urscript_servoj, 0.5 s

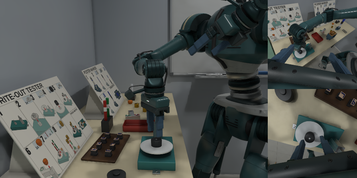R joints 64 7 -78 83 -116 94 73, 439 34 106, 0 0 -100, -1 -100 0, 47. L joints 32 54 -4 141 -79 81 -10, 322 133 370, 24 -76 -61, -97 -25 -6, 110. Torso joints 458. Base. Camera 804 661 402, -41 -89 -20, -90 43 -3
servoj([1.1216, 0.1203, -1.3699, 1.4418, -2.0270, 1.6405, 1.2655]) # right
rq_move(145) # right
servoj([0.5629, 0.9495, -0.0765, 2.4681, -1.3743, 1.4097, -0.1712]) # left
rq_move(0) # left
set_torso([0.458])
set_base([0.000, 0.000, 0.0000])

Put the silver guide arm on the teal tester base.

servoj([1.1514, 0.4530, -1.3477, 1.7014, -1.9367, 1.6498, 0.9154]) # right
servoj([0.5618, 0.9498, -0.0754, 2.4680, -1.3737, 1.4098, -0.1719]) # left
set_base([0.000, 0.000, 0.0002])
